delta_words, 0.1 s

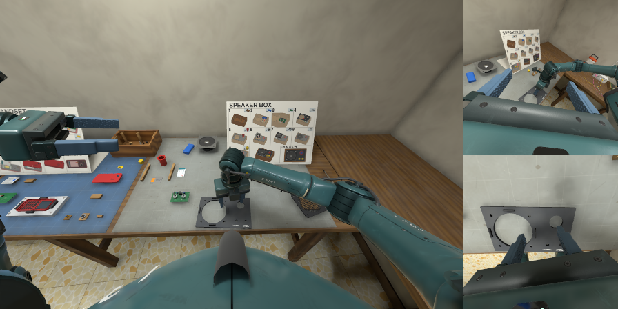R 0 518 299, -1 100 -1, 98 1 21, 63. L -242 181 257, 83 32 45, 52 -16 -84, 110. Base. Head 0 43. Camera 569, 0 68 73, 100 0 0

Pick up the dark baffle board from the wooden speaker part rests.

R down 2 away 1 tipaway 0 B500500500
